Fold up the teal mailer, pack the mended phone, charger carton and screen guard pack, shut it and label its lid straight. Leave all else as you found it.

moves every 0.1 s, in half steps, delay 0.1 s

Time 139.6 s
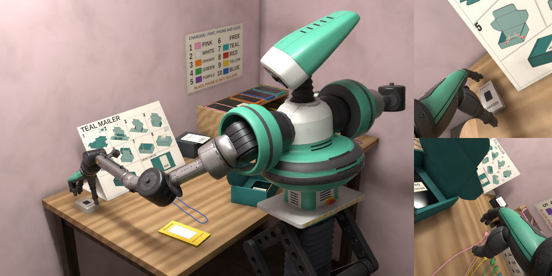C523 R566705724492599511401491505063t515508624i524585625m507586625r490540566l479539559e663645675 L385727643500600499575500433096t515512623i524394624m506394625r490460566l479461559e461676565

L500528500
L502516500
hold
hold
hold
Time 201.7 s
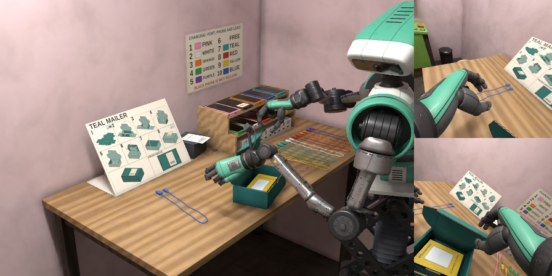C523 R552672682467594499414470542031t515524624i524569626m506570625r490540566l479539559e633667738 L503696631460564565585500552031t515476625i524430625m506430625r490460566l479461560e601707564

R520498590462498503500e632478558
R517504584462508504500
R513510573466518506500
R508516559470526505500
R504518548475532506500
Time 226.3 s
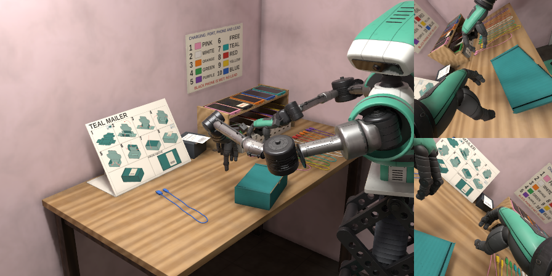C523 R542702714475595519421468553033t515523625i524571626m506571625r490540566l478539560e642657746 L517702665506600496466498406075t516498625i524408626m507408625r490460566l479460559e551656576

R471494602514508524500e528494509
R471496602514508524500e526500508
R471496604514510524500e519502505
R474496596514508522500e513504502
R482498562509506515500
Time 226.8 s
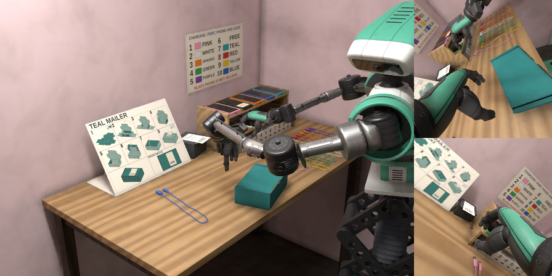C523 R534700740459585534433447552033t515523625i524570626m506571625r490540566l478539560e647656747 L517702665506600496466498406075t516498625i524408626m507408625r490460566l479460559e551656576

R494500523
hold
hold
hold
R500500500
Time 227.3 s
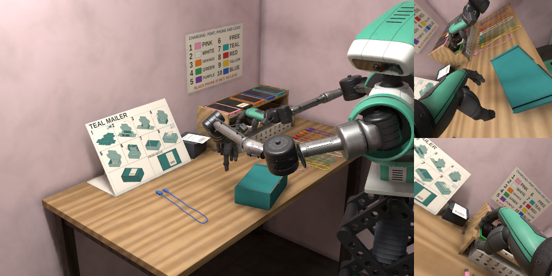C523 R533700746456582536436443552033t515523625i524570626m506571625r490540566l478539560e648657747 L517702665506600496466498406075t516498625i524408626m507408625r490460566l479460559e551656576

B504502499
B511507498
B519512496
B526517494
B531520492
B535523492
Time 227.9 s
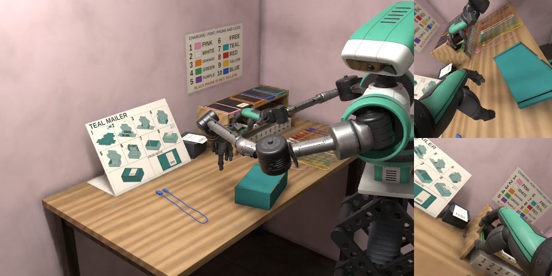C523 R525700745456582537437443553033t515523625i524570626m506571625r490540566l478539560e638657745 L509701665505600496465498406075t516498625i524408626m507408625r490460566l479460559e539656576

B537524491
B538524491
B536523491
B532520493
L502498500 B526517494
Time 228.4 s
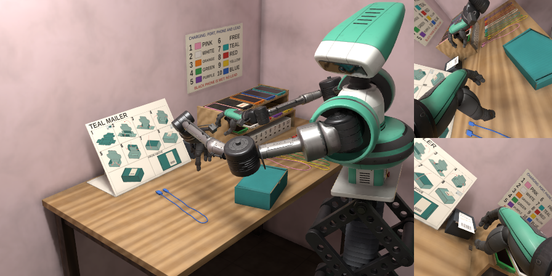C523 R507700745458582538439443555033t515523625i524570626m506571625r490540566l478539560e621657742 L488702665506600496462498407075t516498625i524408626m507408625r490460566l479460559e517656575

B520512496
B512508497
hold
hold
hold
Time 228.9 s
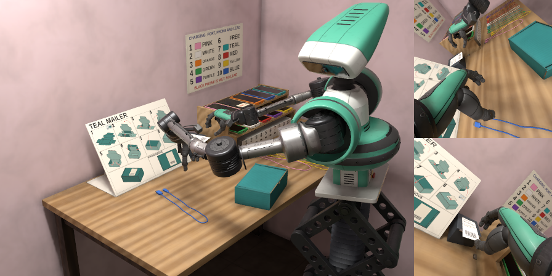C523 R500700746458582539439443555033t515523625i524570626m506571625r490540566l478539560e615657741 L480702666506600496461499408075t516498625i524408626m507408625r490460566l479460559e510656575

hold
hold
R498518502514500508500
R503534506525500516500
R507548505532500521500
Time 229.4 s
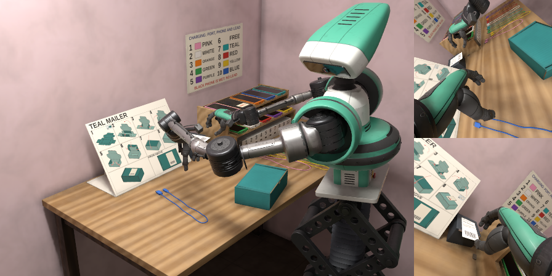C523 R500702746455578543441438552034t515523625i524570626m506571625r490540566l478539560e615659740 L481702665505600496461498408075t516498625i524408626m507408625r490460566l479460559e510656575

R505546505534498523500
R503548504534498523500
R501546506534498523500
R494542511532500521500
R489538516527500518500e465532474
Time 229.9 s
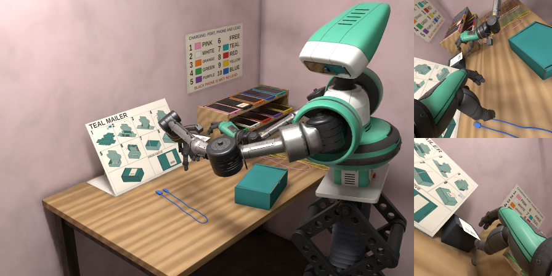C523 R501712748442553562454416530034t515523625i524570626m506571625r490540566l478539560e612670735 L481702665505600496461498408075t516498625i524408626m507408625r490460566l479460559e510656575

R479526522518500513500
R472512527510500510500
R469504530503500508500
R472502527503500506500
R483502517
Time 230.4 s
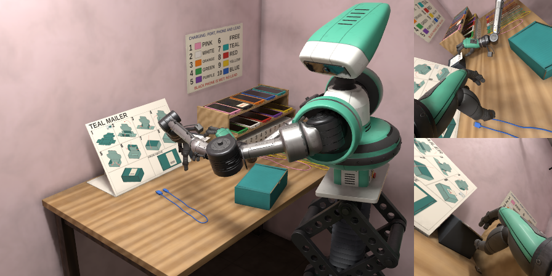C523 R494716755437540567463409519034t515523625i524570626m506571625r490540566l478539560e604674730 L481702665505600496461498408075t516498625i524408626m507408625r490460566l479460559e510656575

hold
hold
Rt500504500i500496500m500497500
R500498500t500506500i500494500m500495500
Rt500506500i500493500m500495500
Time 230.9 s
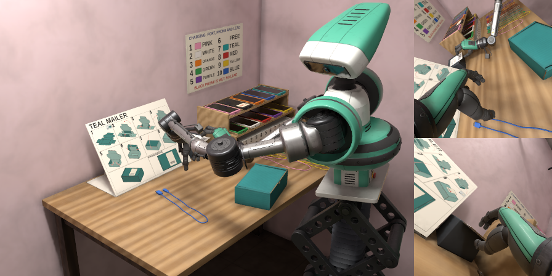C523 R493717756437539567464409518030t515524625i524568626m506570625r490540566l478539560e603674730 L481701665505600496461498408075t516498625i524408626m507408625r490460566l479460559e510656575

Rt500505500i500493500m500495500
Rt500505500i500493500m500495500
Rt500504500i500493500m500495500
Rt500505500i500493500m500495500
Rt500505500i500493500m500495500
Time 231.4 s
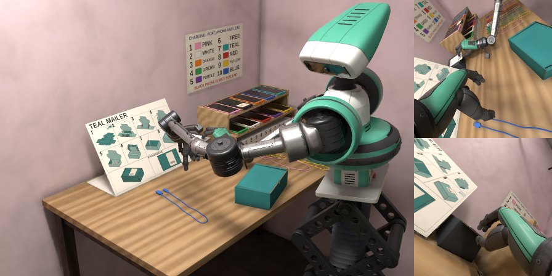C523 R493717756437539567463409518012t515532625i524557626m506561626r490540566l478539560e603674730 L481701666505600496461498408075t516498625i524408626m507408625r490460566l479460559e510656575

Rt500505500i500494499m500495500
Rt500505500m500495500
Rt500502500m500494500
Rt500500499m500494500
Rt500505498i499496499m500499499l501500499
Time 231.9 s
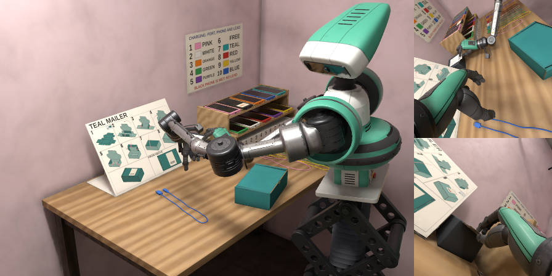C523 R493717756437539567464409518001t515537625i524552626m506553626r490540566l478539560e603674730 L481701665505600496461498408075t516498625i524408626m507408625r490460566l479460559e510656575

Rt500510497i498494498m500499498r500500497l501500497
hold
Ri498493498r500500497l501500497
R500492500i498493497m500499499r500500497l501500497 L502500502500492498500t499496500i500505500m500506500
R498478502i498492497r500500497 L503500508499476496500t499491500i500510500m500511500
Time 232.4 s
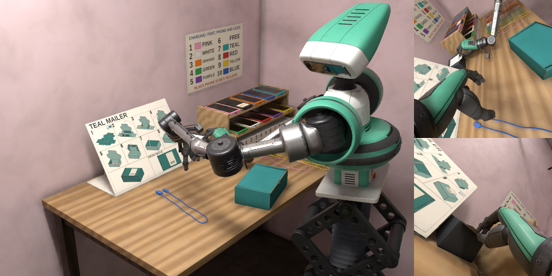C523 R493716756437539567464409518000t515539624i524553626m506552624r490540563l479539556e603674730 L481701665505600496461498408075t516498625i524408626m507408625r490460566l479460559e510656575

R496462503r500500497l500500498 L506500511501464496500t500490500i500511500m500512500
R498450500t501507498i499494498r500500497l500500498 L506498511501460494500t500490500i500511500m500512500
R499438496e514470522 L508498511501460494500t500491500i500512500m500512500
R501430494m500498499r500501498l500501498e516466524 L508500509499460494500t500491500i500512500m500512500
R499424494500498500500e516466524 L508502511499460494500t500491500i500511500m500505500
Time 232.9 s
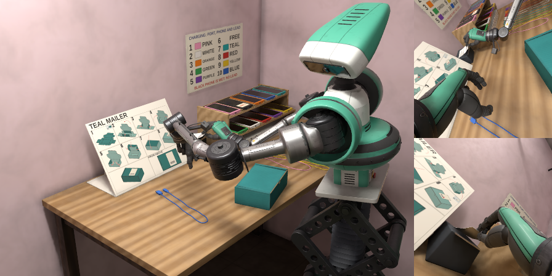C523 R492705756437539567463409519000t515540624i524550626m506553624r490540559l479539553e606669734 L483701668511599499491500400042t515483625i524427626m507427625r490460566l479460559e510657570

R499422494e518468521 L506500511501458494500t500489500i500506500m500506500
R522438486m499497499r499501499l500501499 L506500511501458494500t500496499i499503499m499504499
R562470469500498500500 L506500511501460496500t501487496i499508498m499510497r500500498l500500498
R588500446500496500500 L508498511499460496500t500498500i500501500m500501500r500500501l500501500
R584510425500494500500i499496498r500501499l500501499 L510498510499460494500t501490498i500504499m500503499r500500499l500500499
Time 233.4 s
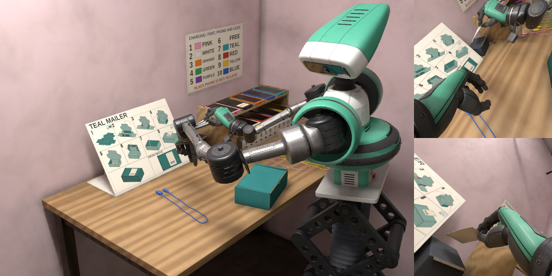C523 R499692751436539566463409518000t515540624i524550626m506553624r490541557l478541551e616663739 L484702671516599504526499404016t516469623i523439624m506438624r490460565l479460558e510657566

R559510405500494502500e524506500 L508500511501460494500t499504502i500497501m500497502r500500501l500500501e499490494
R532508391500494500500e493514493 L506502509501460494500t499503501m500498501l500500501
R510506383500494500500e471526485 L504500510501458494500t499505501
R500508380500494500500e460536479 L506500509499458494500
R498506381500494500500e453538472 L508498511499460494500
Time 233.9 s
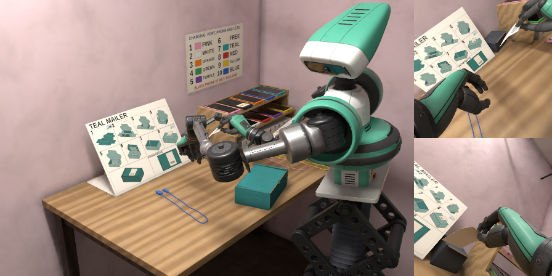C523 R510694726433539563462409517000t515540624i524550625m506553624r490542556l478542551e615668737 L486702674519598510558497419020t515471624i523436625m506436625r490460566l478461559e510656566

R496504381500494500500e448540466 L510500512499460494500
R496502381502494500500e447540460 L508500509501468496500
R496504381e445542453 L503500506500482498500
R496502407500496500500e457532461
R497502450
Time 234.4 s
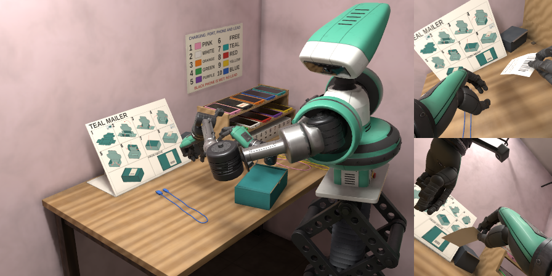C523 R509695696430539560462409514000t515540624i524550625m506553624r490542556l478542551e602677728 L488702676520597515577494436021t515471624i523436625m506436625r490460566l478461559e510655568

hold
Rm500496498r500501500
hold
B499500500
B493502498
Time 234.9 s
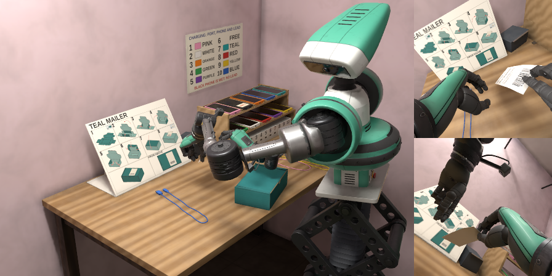C523 R508695693430539559462409514000t515540624i524550625m506552624r490543556l478542551e602678727 L488702676520597514577494436021t515471624i523436625m506436625r490460566l478461559e510656568

B481505495
B466508492
B454511490
B444514488
B439516486
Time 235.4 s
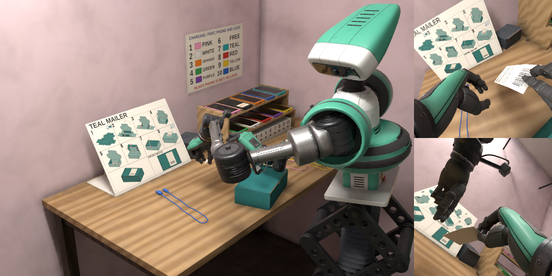C523 R521696686431539561462409515000t515540624i524550625m506552624r490543556l478542551e619678716 L500702670520597514575494434021t515471624i523436625m506436625r490460566l478461559e522656559

B436516485
B439515485
B444514487
B453512489
B464509492
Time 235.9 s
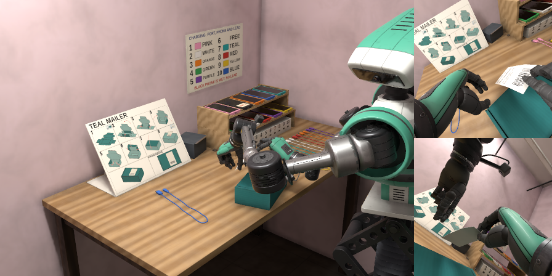C523 R549695670434539564463409517000t515540624i524550625m506552624r490543556l478542551e646678696 L527701655521597513572494431021t515471624i523436625m506436625r490460566l478461559e542656544

B479505495
hold
hold
hold
hold
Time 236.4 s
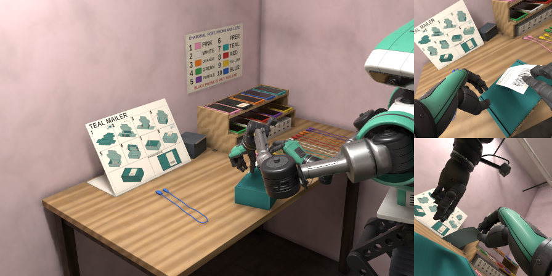C523 R555696666435539565463409518000t515540624i524550625m506552624r490543556l478542551e651678692 L533702652521597513571494430021t515471624i523436625m506436625r490460566l478461559e546656541

hold
hold
hold
hold
hold
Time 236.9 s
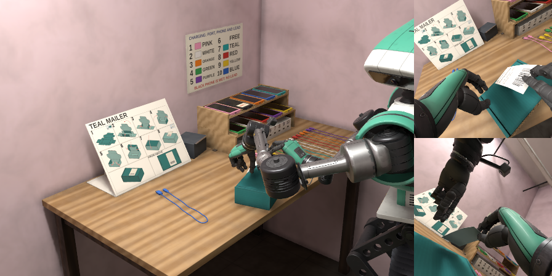C523 R555695666435539565463409518000t515540624i524550625m506552624r490543556l478542551e651678692 L533702651521597513571494430021t515471624i523436625m506436625r490460566l478461559e546656541

hold
R496514501502512500500
R490526504502524500500
R490524502502520500500
hold
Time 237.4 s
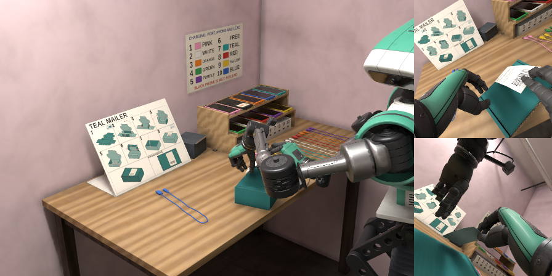C523 R554699667442538571465409520000t515540624i524550625m506552624r490543556l478542551e647682688 L533702651521597513571494430021t515471624i523436625m506436625r490460566l478461559e546656541

hold
Rt502507498m500496497
hold
hold
R500508498
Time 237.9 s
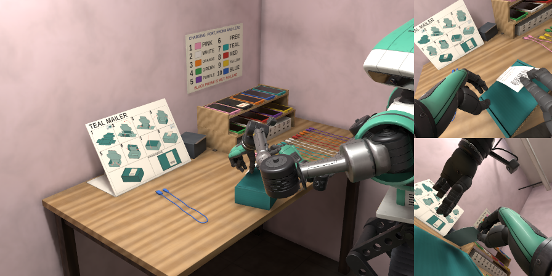C523 R554699667443538572465409520000t515539624i524550625m506552623r490543556l478542551e647682687 L533702651521597513571494430021t515471624i523436625m506436625r490460566l478461559e546656541

R501516496500502500500
R509524494
R513524494
R517526493
R515526493
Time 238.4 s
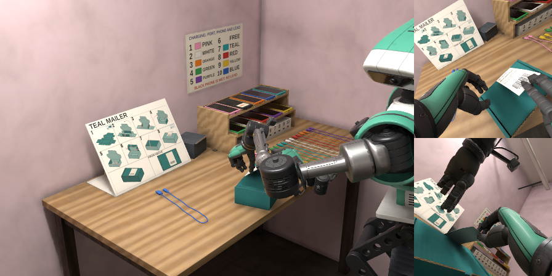C523 R556704666443538573465409521000t515539624i524550625m506552623r490543556l478542551e648684686 L533702651521597513571494430021t515471624i523436625m506436625r490460566l478461559e546656541

R515526495e518522489
R513528494 L503500506498500500500
R513528496 L516500532487498498500
R509526494 L529498564475496498500
R506518499 L541500584469496497500
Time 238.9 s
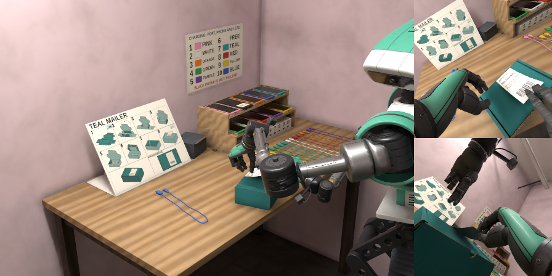C523 R559711664443538573465409521000t515539624i524550625m506552623r490543556l478542551e651688683 L535702655522597508571490431021t515471624i523436625m506436625r490460566l478461559e547655551

R502508502 L541506584469496497500
L536524565477498498500
L526542542486498500500
L514550520e520510533
L506546511
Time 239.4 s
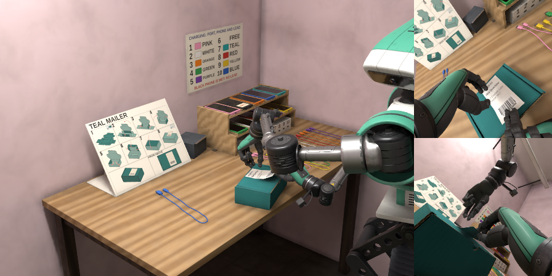C523 R560713664443538573465409521000t515539624i524550625m506552623r490543556l478542551e651689683 L543708670523597488573475436021t515471624i523436625m506436625r490460566l478461559e554654574

L503540504
L502532502
L500518498
Li501498500
Li501497501m500497501
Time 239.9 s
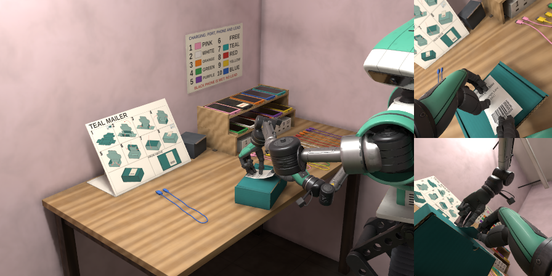C523 R560712664443538573465409521000t515539624i524550625m506552623r490543556l478542551e651688683 L543714671523597490573476436019t515471624i523438625m506437624r490460566l478461559e555656574

Li501496501
Lm500496502
R500500500t501504499i499498500m500499500 Li501495501
Rt499500500i500499500m500500501 L502514498m501495502
Rt500499500i500501500m500501500 L502516498i501494501
